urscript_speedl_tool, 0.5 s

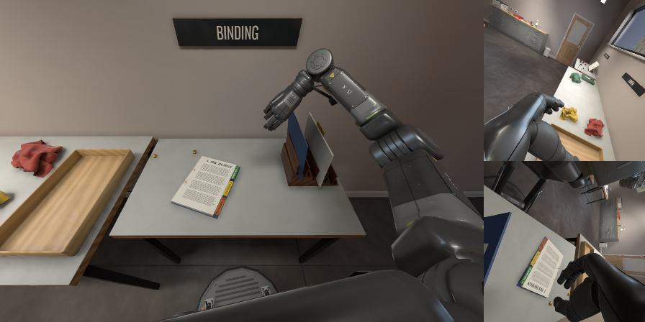R 109 352 504, -37 83 41, -55 16 -82, 21, tips 15 29 124, 24 65 125, 6 64 125, -10 40 66, -21 39 60. L -502 71 81, -42 47 78, 86 -6 50, 96, tips 15 12 123, 21 -106 124, 4 -106 125, -13 -107 122, -28 -104 102. Base. Head -10 48. Camera 1464, 0 74 67, 100 0 0

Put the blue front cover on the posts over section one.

speedl(in_tool([0.030, -0.142, -0.090, 0.14, 0.30, 1.07]), a=5) # right
rq_move(200) # right
set_thumb([0.000, 0.000, 0.000]) # right
set_index([0.000, 0.000, 0.000]) # right
set_middle([0.000, 0.000, 0.000]) # right
set_ring([0.000, 0.000, 0.000]) # right
set_little([0.000, 0.000, 0.000]) # right
speedl(in_tool([0.000, 0.001, 0.000, 0.00, 0.00, 0.00]), a=5) # left
rq_move(0) # left
set_thumb([0.000, 0.000, 0.000]) # left
set_index([0.000, 0.000, 0.000]) # left
set_middle([0.000, 0.000, 0.000]) # left
set_ring([0.000, 0.000, 0.000]) # left
set_little([0.000, 0.000, 0.000]) # left
set_base([0.000, 0.000, 0.000])
set_head([0.00, 0.00])
